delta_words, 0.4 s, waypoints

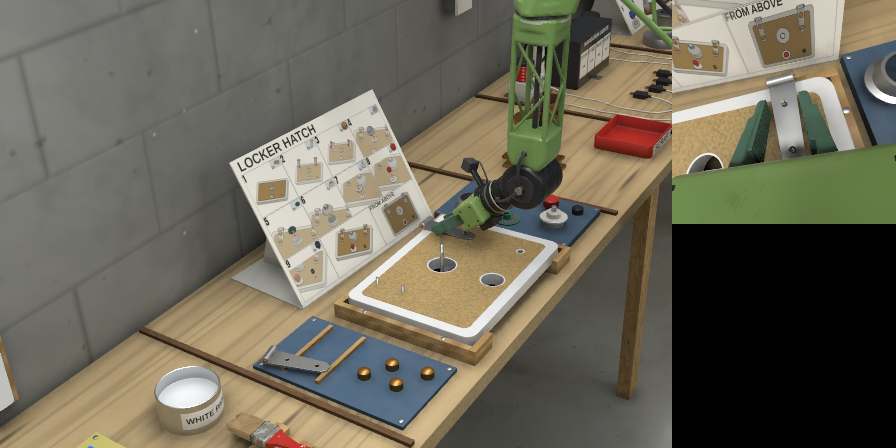R 150 928 1642, -64 61 46, 58 0 81, 37. Base. Camera 979, -3 48 87, 100 7 0

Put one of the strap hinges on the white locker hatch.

R up 2 tipaway 0 open 7 B500500500
